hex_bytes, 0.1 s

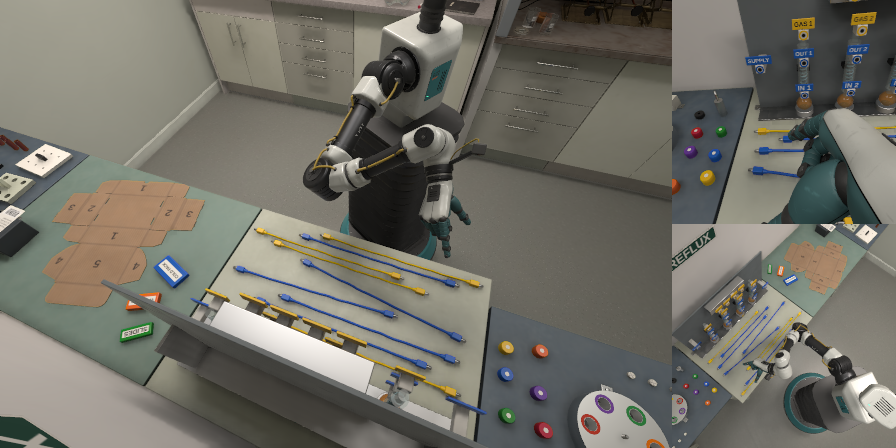R 266 620 387, 51 74 -44, -61 -5 -79, 72, tips 15 -12 123, 15 106 124, 6 44 74, -10 40 66, -21 39 60. Base. Camera 1679, -3 82 57, 100 4 0

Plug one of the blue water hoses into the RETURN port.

800800800800800800405800800800800800800800800800800800800800800800800800800
